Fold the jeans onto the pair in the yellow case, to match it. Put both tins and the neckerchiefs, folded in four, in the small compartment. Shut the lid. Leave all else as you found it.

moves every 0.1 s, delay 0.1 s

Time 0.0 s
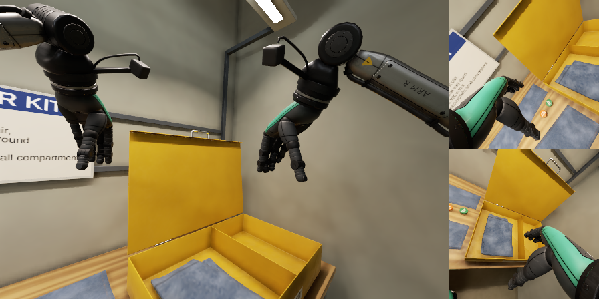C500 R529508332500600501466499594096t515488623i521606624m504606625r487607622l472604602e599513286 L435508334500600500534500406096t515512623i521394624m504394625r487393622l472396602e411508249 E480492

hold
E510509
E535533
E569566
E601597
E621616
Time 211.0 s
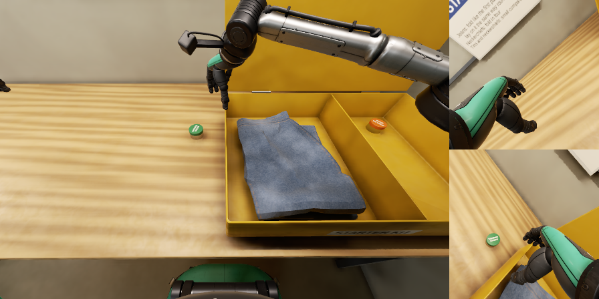C550 R493566358501600499459501591079t515499624i521594625m503594625r487595622l472594608e578526297 L367552330504597525483526405070t515495624i521411625m504410625r488410622l472408608e373540218 E500542

R473506506501495501500
R478509506501496501500
R481514506501497500500
R483521505500498500500
R485526504e486510502
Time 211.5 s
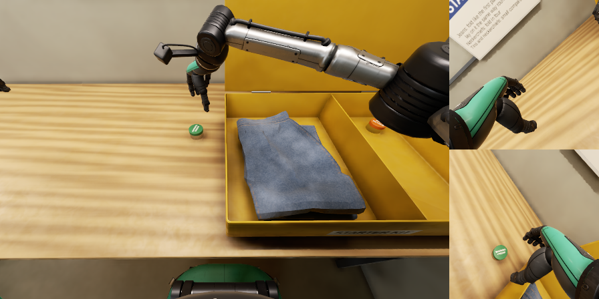C550 R480573361501600500453501588080t515499624i521594625m503594625r487595622l472594608e567530299 L367552330504597525483526405070t515495624i521411625m504410625r488410622l472408608e373540218 E500542

R487531504501498501500e488512502
R489535504e489515501
R492539502500498500500e491518500
R494537501e493517499
R497524500
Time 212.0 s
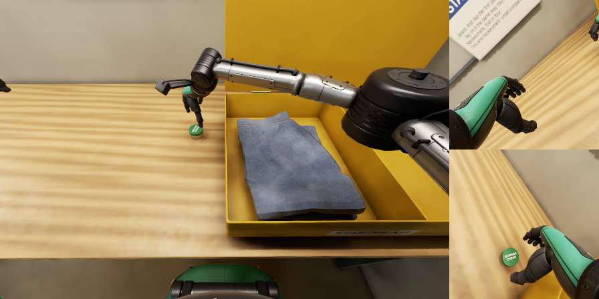C550 R475592363501600499450501586080t515499624i521594625m503594625r487595622l472594608e561538300 L367552330504597525483526405070t515495624i521411625m504410625r488410622l472408608e373540218 E500542

hold
L500499499
hold
R500500500
R499506500
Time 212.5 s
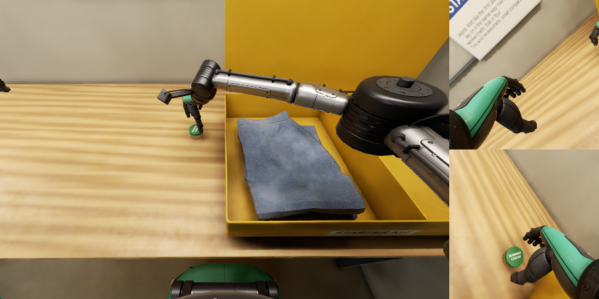C550 R475594363500600500450500587080t515499624i521594625m503594625r487595622l472594608e560539300 L366552330505597525483526405070t515495624i521411625m504410625r488410622l472408608e373540218 E500542

R498513499
R498515498
R499515498t500501500
R500514499
R500514500i500499500r500499500
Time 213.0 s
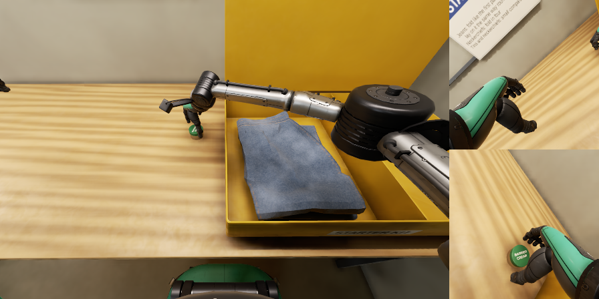C550 R474601363501600500450500587079t515500624i521594625m503594625r487595622l472594608e559543299 L366552330505597525483526405070t515495624i521411625m504410625r488410622l472408608e373540218 E500542

R500513500
R501512499
R501507499
hold
hold
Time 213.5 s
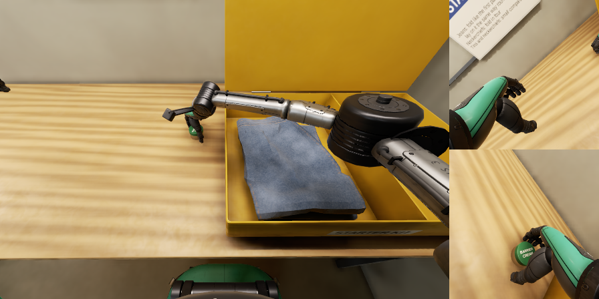C550 R474606363500600500450500587075t515501624i521592625m504592625r487593622l472593608e559545299 L366552330505597525483526405070t515495624i521411625m504410625r488410622l472408608e373540218 E500542

Rt500503500i500497500m501497500r500498500l500498501
Rt500504500i500498500m501499500r500496500
Rt500509500i500495500m500498500
Rt500502500i500499500
Rt500506500i500496500m500497500r500496500l500497501
Rt500501500m500498500r500499500l500498501
Ri500499500m500499500r500497500l500498501
Rt500506500i500496500m500498500
Rt500502500m500497500l500498500
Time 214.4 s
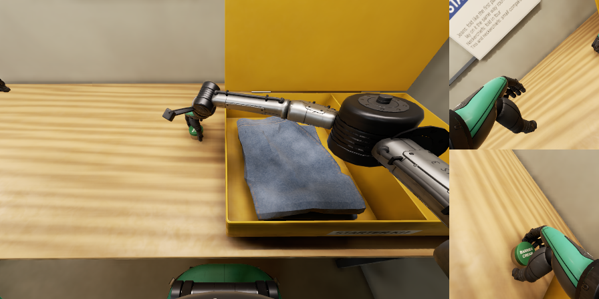C550 R474606363500600500450500587064t515509624i521587625m504590625r487587622l472589609e559545299 L366552330505597525483526405070t515495624i521411625m504410625r488410622l472408608e373540218 E500542

Rt500502500i500496500m500495500r500496500l500496500
Rm500495500
Rt500503500i500498500m500499500
Rt500508500i500496500m500499500r500496500l500496500
Rt500503500m500495500l500497500
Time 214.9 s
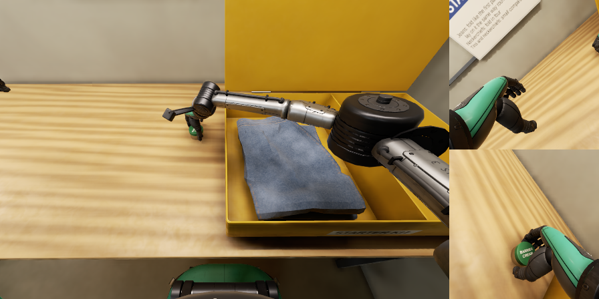C550 R474606363500600500450500587054t515514624i521582625m504585625r487583622l472584609e559545299 L366552330505597525483526405070t515495624i521411625m504410625r488410622l472408608e373540218 E500542

Rt500502500i500498500m500498500
Rt500506499i500495500m500496500r500495500l500496500
Rt501513498i500492499m500496499r500495500l500495500
Rt501513498i500492499
Rt501513498i500491499m500495499r500496500l500497500
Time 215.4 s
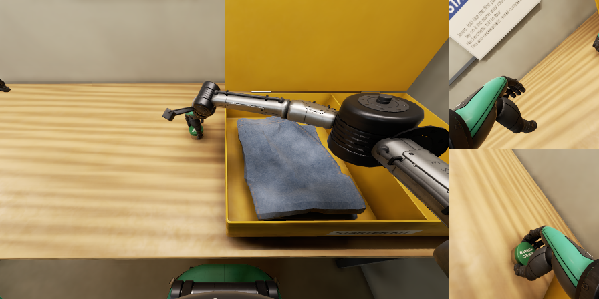C550 R474606363500600500450500587046t515518624i521579625m504580625r488576622l472577609e559545299 L366552330505597525483526405070t515495624i521411625m504410625r488410622l472408608e373540218 E500542

Rl500498500
Ri499491499l500498500
Rt501513498
hold
R500498500
R500492500
R499484499
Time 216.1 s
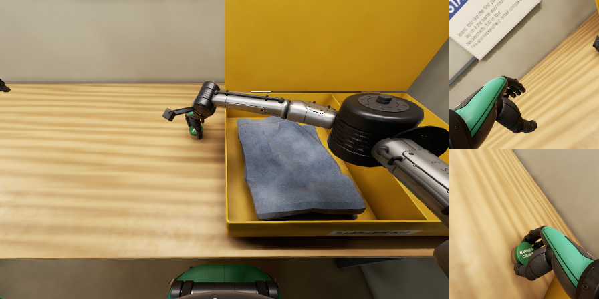C550 R474606363501600500450500587046t515518624i521578625m504579625r488573622l472575609e559545299 L366552330505597525483526405070t515495624i521411625m504410625r488410622l472408608e373540218 E500542

R499479499e503488501
R500478499e502487502
R500477500e503488501
R500476500e502489501
R502473499e504487501
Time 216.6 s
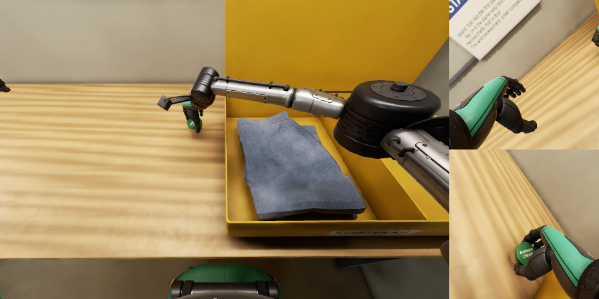C550 R474595362500600500450500587046t515518624i521578625m504579625r488573622l472575609e560539300 L366552330505597525483526405070t515495624i521411625m504410625r488410622l472408608e373540218 E500542

R504469498500502500500
R508467496
R512464495500502500500
R515465494500502500500
R517468493500503500500
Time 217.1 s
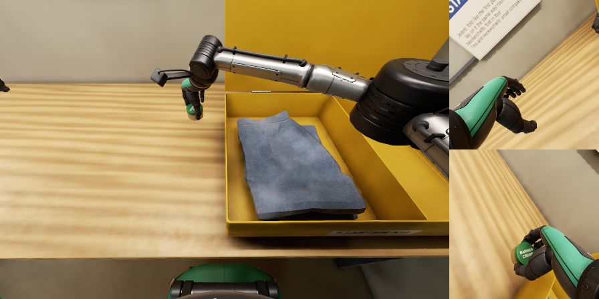C550 R478577360500600500453500588046t515518624i521578625m504579625r488573622l472575609e566531299 L366552330505597525483526405070t515495624i521411625m504410625r488410622l472408608e373540218 E500542

R519474492e519485496
R520480492499502500500
R523486492499504500500
R526491493500505500500
R533494494500505499500
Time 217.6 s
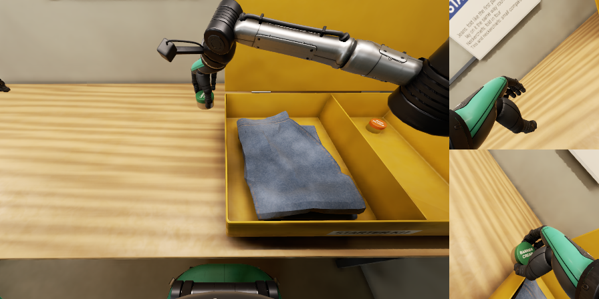C550 R489566356500600500458500591046t515518624i521578625m504579625r488573622l472575609e578526297 L366552330505597525483526405070t515495624i521411625m504410625r488410622l472408608e373540218 E500542

R539495495499505500500
R544495495499505500500e534497485
R548495496500505500500
R551495497500505499500
R554496498499505499500t500513498i500491499
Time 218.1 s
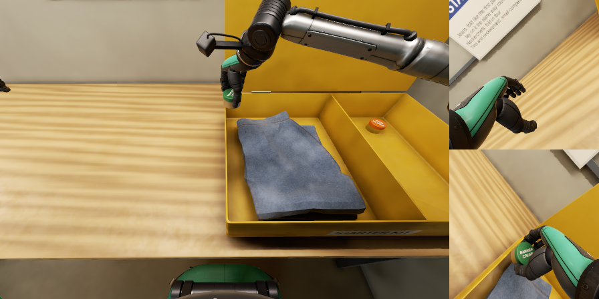C550 R512564354500600501467499594046t515518624i521578625m504579625r488573622l472575609e596526288 L366552330505597525483526405070t515495624i521411625m504410625r488410622l472408608e373540218 E500542

R556497499499505500500
R556498500499506500500e532499472
R555497500500506499500
R554497500500505499500
R552499501499505500500
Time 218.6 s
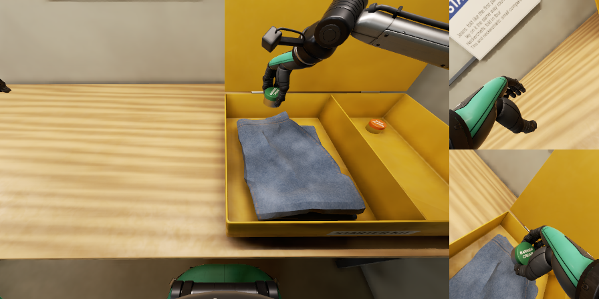C550 R541563353500600501477500597046t515518624i521578625m504580625r488573622l472575609e613528273 L366553331505597525483526405070t515495624i521411625m504410625r488410622l472408608e373540218 E500542

R549499502499505500500
R547499503500505499500
R547500504500505499500
R548500505500504500500
R550501506500504500500
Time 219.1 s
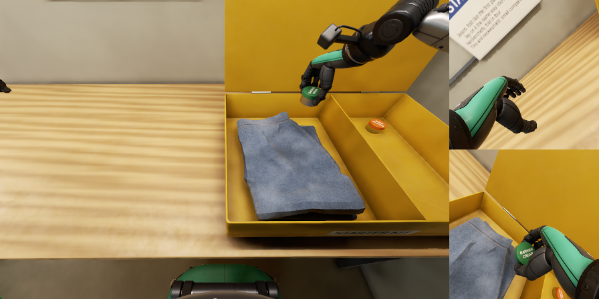C550 R567563355500600500486500599046t515518624i521578625m504580625r488573622l472575609e621530262 L366553331505597525483526405070t515495624i521411625m504410625r488410622l472408608e373540218 E500542

R551502507500505499500e508499484
R551502507500505499500
R549501508500504500500
R548503508500504500500
R546504509500504500500
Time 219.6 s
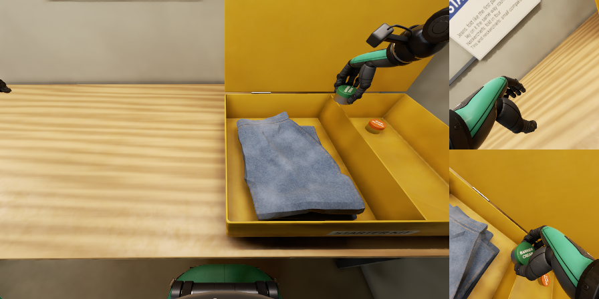C550 R594564359500600499493501600046t515518624i521578625m504580625r488573622l472575609e623530256 L366553331505597525483526405070t515495624i521411625m504410625r488410622l472408608e373540218 E500542

R542504509500505500500
R537504509500505499500
R533504509501504499500
R526505508501504499500
R521506508500504499500
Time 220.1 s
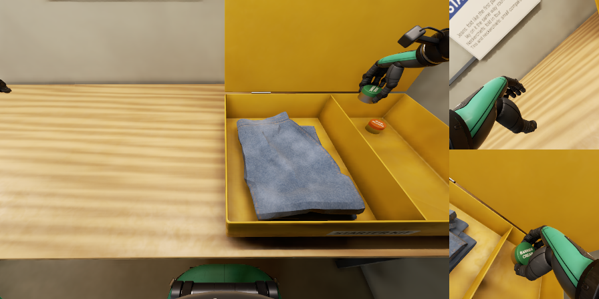C550 R615567364500600500502500600046t514518624i521578625m504580625r488573622l472575609e623531257 L366553331505597525483526405070t515495624i521411625m504410625r488410622l472408608e373540218 E500542

R515511508500503500500
R512517507500502500500e498500504
R510524506
R509530506501502500500
R508534505
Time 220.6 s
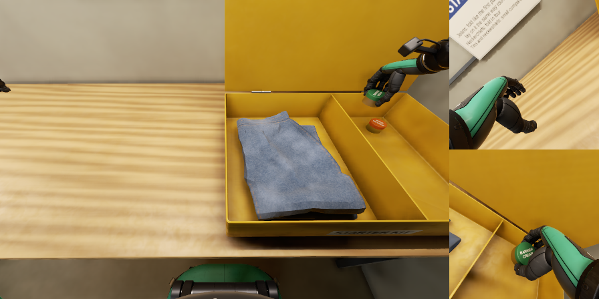C551 R623575368500600499506501600046t514518624i521578625m504580625r488573622l472575609e622532260 L366552330505597525483526405070t515495624i521411625m504410625r488410622l472408608e373540218 E500542

R507535504
R505532503500501499500
R502528502
R501522501500501500500t502513498m500496500
R501517500
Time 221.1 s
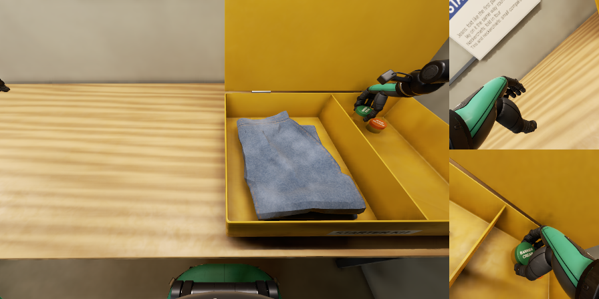C551 R625592370500600499508501600046t515518624i521578625m504580625r488573622l472575609e620537262 L366552330504597525483526405070t515495624i521411625m504410625r488410622l472408608e373540218 E500542

R500515500
R500515500
R500514500
R500512499
R500510499
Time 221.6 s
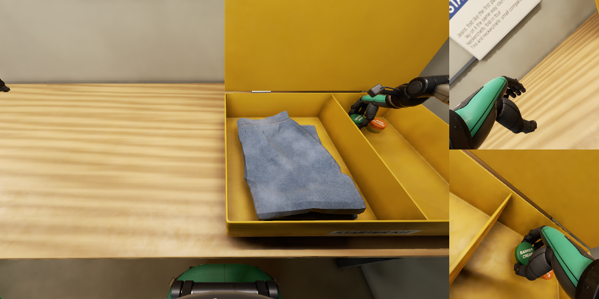C550 R625601370500600499508500600046t515518624i521578625m504579625r488573622l472575609e619540263 L366552330505597525483526405070t515495624i521411625m504410625r488410622l472408608e373540218 E500542

R500509500
R500507500
R499505500
hold
hold
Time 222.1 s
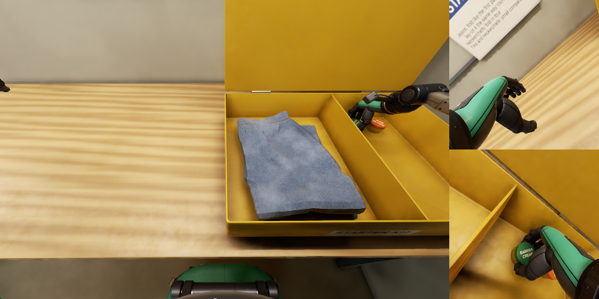C550 R625605370500600500508500600046t515518624i521578625m504579625r488573622l472575609e619541264 L366552330505597525483526405070t515495624i521411625m504410625r488410622l472408608e373540218 E500542

R500501500t501510498i499493499m501497499
Rt500503500i500498500m500499500
Rt500499500i500501500m500501500r500501500l500501500
Rt500499500m500502500r500502500l500502500
Rt500498500i500502500m500502500r500503500l500503500
Rt500498500i500502500m500503500r500503500l500503500
Rt500493500i500506500m500505500r500507500l500507500
Rt500490500i500508500m500508500r500513500l501510500
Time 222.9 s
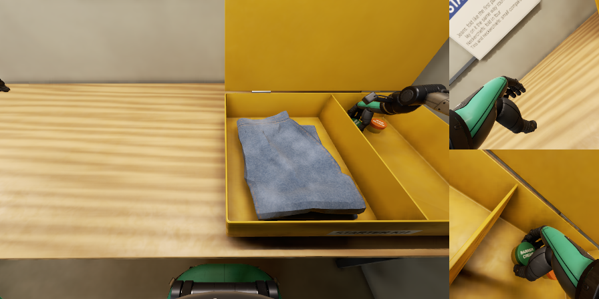C550 R625605370500600500508500600052t515515624i521581625m504583625r487576622l472579609e619541264 L366552330505597525483526405070t515495624i521411625m504410625r488410622l472408608e373540218 E500542

Rm500505500l501509500
hold
Rl500502500
Rl500502499
hold
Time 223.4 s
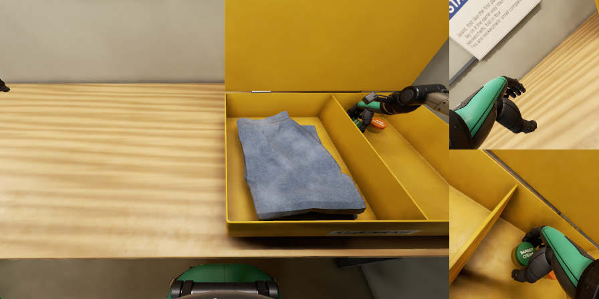C550 R625605370500600500508500600068t515505624i521588625m504588625r487589622l473589609e619541264 L366552330505597525483526405070t515495624i521411625m504410625r488410622l472408608e373540218 E500542

hold
R500494500l499503499
R500488500
R500482499
R500480499e502491497
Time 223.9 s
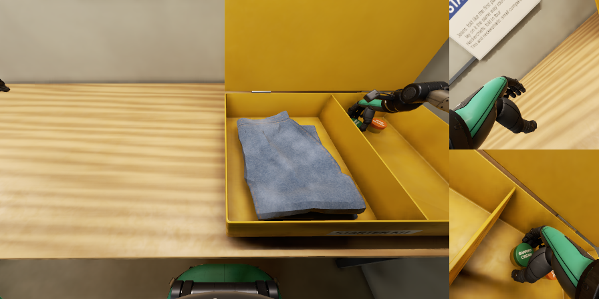C550 R625602370500600500508500600068t515505624i521588625m504588625r487589622l473588609e619540263 L366552330505597525483526405070t515495624i521411625m504410625r488410622l472408608e373540218 E500542

R501478500e502490498
R500475500
R498471497501498500500
R496464494502497500500t500499500m500501500r500501500
R493460489502496500500
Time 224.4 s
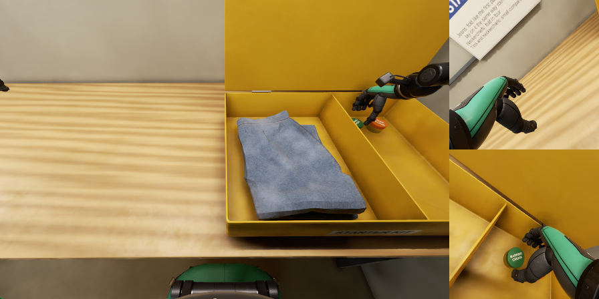C551 R625588369500600501507499600068t515505624i521588625m504588625r487589622l473588609e622535259 L366552330505597525483526405070t515495624i521411625m504410625r488410622l472408608e373540218 E500542

R490457487502496500500i500501500l499503499
R488459485502496500500
R487463483502496501500
R485469482503495501500
R482474481504494501500
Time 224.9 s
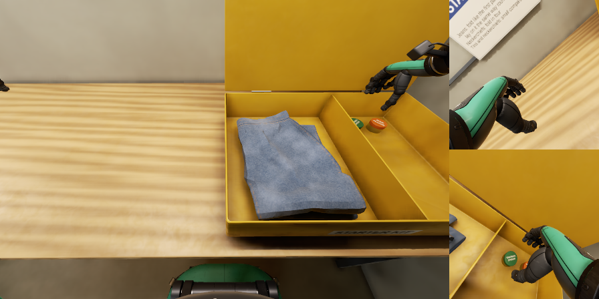C551 R619567361500600506499494600070t515504624i521589625m504589625r487590622l473589609e626531250 L366552330505597525483526405070t515495624i521411625m504410625r488410622l472408608e373540218 E500542

R477477479505494501500
R472479478505494501500
R468481477505494501500
R465483475505494501500
R461486473505494501500
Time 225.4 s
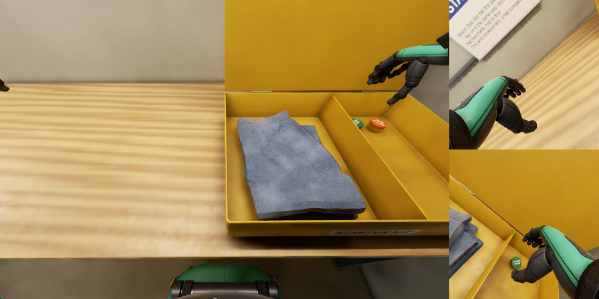C551 R604555350499599516488484598070t515504624i521589625m504589625r487590622l473589609e629530237 L366552330505597525483526405070t515495624i521411625m504410625r488410622l472408608e373540218 E500542

R462490474504495501500
R475495483502497501500
hold
hold
hold
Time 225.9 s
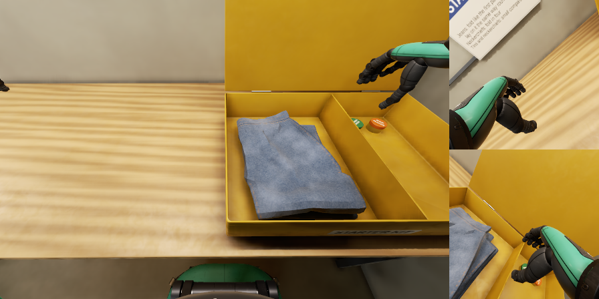C551 R592552341497598521483479596070t515504624i521589625m504589625r487590622l473589609e629530232 L366552330505597525483526405070t515495624i521411625m504410625r488410622l472408608e373540218 E500542

hold
hold
B500501500
B500504500
B500508500
B500511500
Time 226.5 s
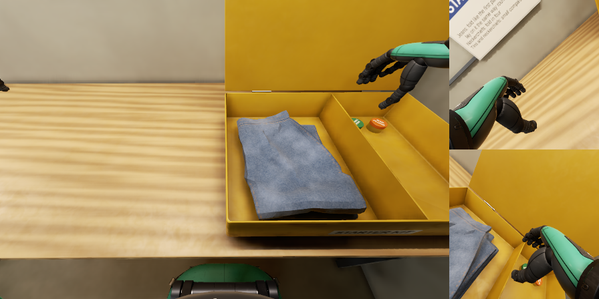C551 R592552341496598520483479596070t515504624i521589625m504589625r487590622l473589609e628530232 L366552330504597525483526405070t515495624i521411625m504410625r488410622l472408608e372540218 E500542

B499515500
B499520500
B499524500
B499527500
B499530500
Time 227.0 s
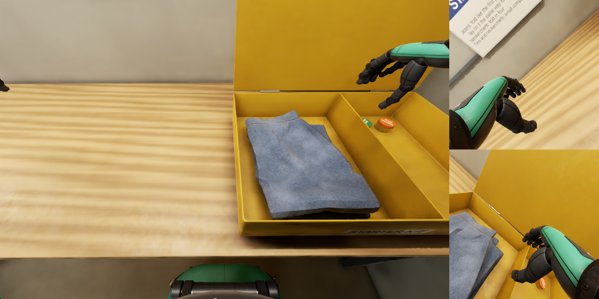C551 R592552341496598520483479596070t515504624i521589625m504589625r487590622l473589609e627530232 L366552330504597525483526405070t515495624i521411625m504410625r488410622l472408608e371540218 E500542

B500534500
B499538501
B499541501
B499544500
B499547500
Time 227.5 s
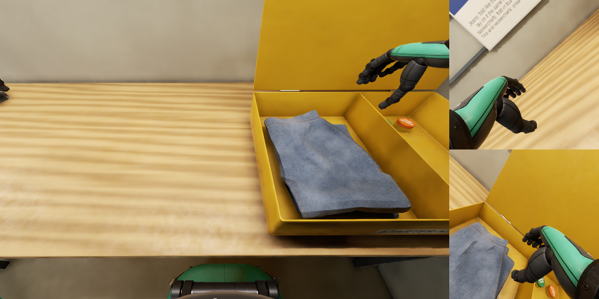C551 R592552341497598520483479596070t515504624i521589625m504589625r487590622l473589609e627530232 L366552330504597525483526405070t515495624i521411625m504410625r488410622l472408608e370540218 E500542

B498549500
B498552500
B498554500
B499556500
B499558500
